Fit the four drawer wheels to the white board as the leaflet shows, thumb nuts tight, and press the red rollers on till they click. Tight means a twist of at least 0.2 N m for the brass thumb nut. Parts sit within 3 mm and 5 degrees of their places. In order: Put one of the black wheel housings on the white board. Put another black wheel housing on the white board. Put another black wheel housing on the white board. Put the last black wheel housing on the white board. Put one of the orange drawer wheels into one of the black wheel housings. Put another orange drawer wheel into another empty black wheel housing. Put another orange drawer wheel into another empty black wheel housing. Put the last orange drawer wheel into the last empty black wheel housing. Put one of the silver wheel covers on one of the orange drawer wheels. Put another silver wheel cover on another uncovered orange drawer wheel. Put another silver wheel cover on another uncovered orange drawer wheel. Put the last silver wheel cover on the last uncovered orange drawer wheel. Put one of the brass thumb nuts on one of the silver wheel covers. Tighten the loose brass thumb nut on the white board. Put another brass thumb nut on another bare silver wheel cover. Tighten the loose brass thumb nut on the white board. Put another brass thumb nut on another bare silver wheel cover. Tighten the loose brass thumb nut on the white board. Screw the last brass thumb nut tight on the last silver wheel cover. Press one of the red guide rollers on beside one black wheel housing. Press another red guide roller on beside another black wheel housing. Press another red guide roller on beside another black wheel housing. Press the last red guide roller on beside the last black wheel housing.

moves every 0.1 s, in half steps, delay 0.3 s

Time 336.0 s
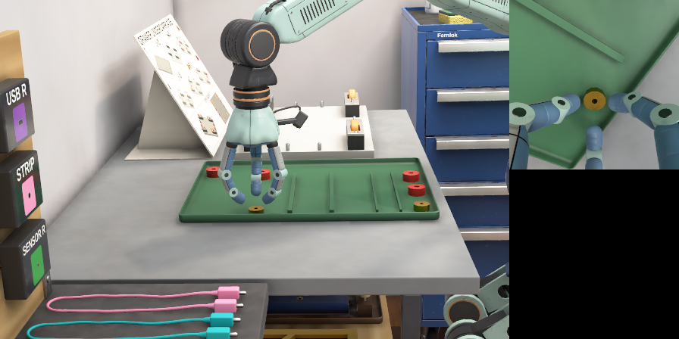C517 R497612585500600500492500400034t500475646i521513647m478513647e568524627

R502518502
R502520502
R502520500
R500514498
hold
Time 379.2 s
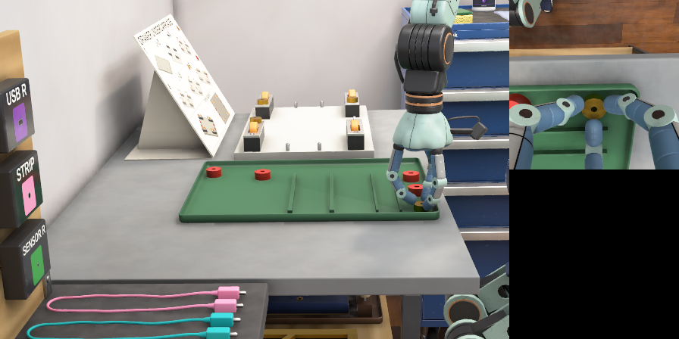C517 R566617583499600499442499418019t500480646i516510647m488507642e597488631

R504508500t500499500i501500500m500499500
R506508499502500496500t500497500i502501500m499501500
R506506501t500498500i502501500m499501500
R504506502502500496500
hold
Rm497501502
Rm496502503
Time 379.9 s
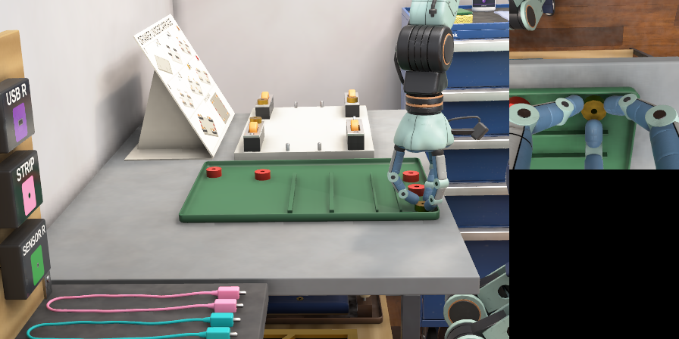C517 R567617583501600500442500418020t500479646i517511646m488507641e597488631

hold
Rm495502504
hold
Rm494503504
R500502500m494503504
R500496500m493503504
R500486500m493504504
R500478500500500502500m494503503
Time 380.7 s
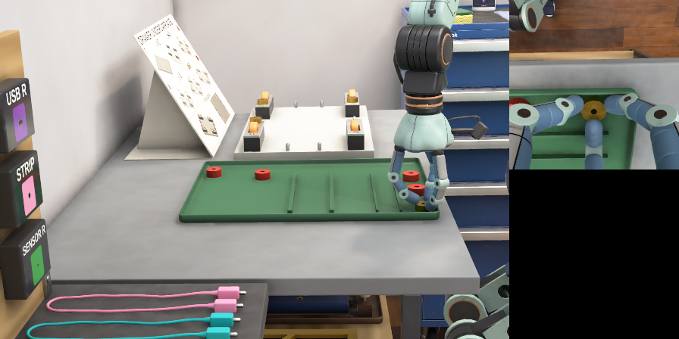C517 R567617584501600500442501418021t500479646i518511646m488506641e597488631

R498476500t500499500i502501500m500500501
R498484500498500502500m501500501
Rm500500501
Rm499501501
hold
